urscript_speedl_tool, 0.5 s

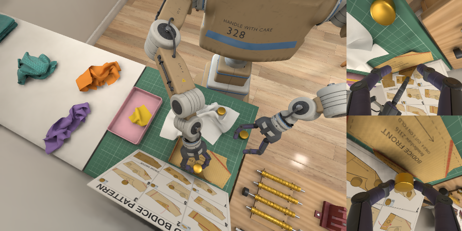R 46 673 26, 15 85 -51, 96 0 29, 28, tips 0 -23 145, 0 22 146. L 218 653 114, -58 77 -29, 44 0 -90, 46, tips 0 32 146, 0 -31 146. Base. Camera 1522, -7 94 34, 100 7 0

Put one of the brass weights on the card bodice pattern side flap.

speedl(in_tool([0.033, 0.008, 0.038, 0.00, 0.00, 0.00]), a=5) # right
rq_move(227) # right
set_thumb([0.000, 0.000, 0.000]) # right
set_index([0.000, 0.000, 0.000]) # right
speedl(in_tool([0.000, 0.000, 0.000, 0.00, 0.00, 0.00]), a=5) # left
rq_move(161) # left
set_thumb([0.000, 0.000, 0.000]) # left
set_index([0.000, 0.000, 0.000]) # left
set_base([0.000, 0.000, 0.000])
